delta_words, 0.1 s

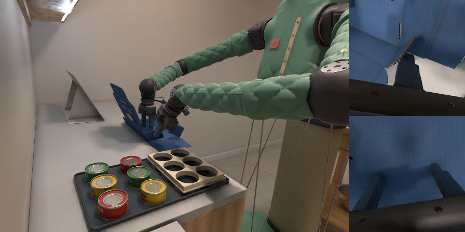R -125 339 1053, 0 100 0, 52 0 -85, 80. L -60 302 850, -45 85 27, 33 44 -84, 0. Base. Camera 1204, 1 25 97, 100 -5 0

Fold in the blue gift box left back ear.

R right 2 down 6 away 1 tipaway 0 open 1 L left 8 up 3 away 36 tipnear 3 tipleft 2 B500500500
